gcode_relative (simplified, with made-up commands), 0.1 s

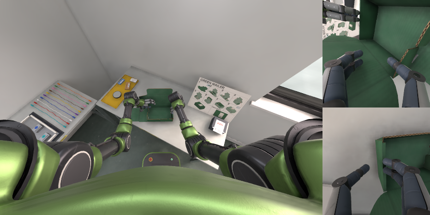R 507 -127 97, 0 17 -99, -1 99 17, 30, tips 0 -24 145, 12 23 146, -12 23 146. L 570 87 114, 18 -80 -58, -11 57 -82, 55, tips 0 34 145, 12 -38 147, -12 -38 147. Base. Head 0 62. Camera 90 1 965, 47 0 -88, 0 -100 0

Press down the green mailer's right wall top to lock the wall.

T1 G91 G1 X0.0 Y0.0 Z0.0 A0.0 B0.0 C0.0 S32.9
T2 G91 G1 X-0.1 Y0.1 Z1.4 A0.0 B0.0 C0.0 S67.3
T2 M100 (thumb) 0.0 1.3 0.1
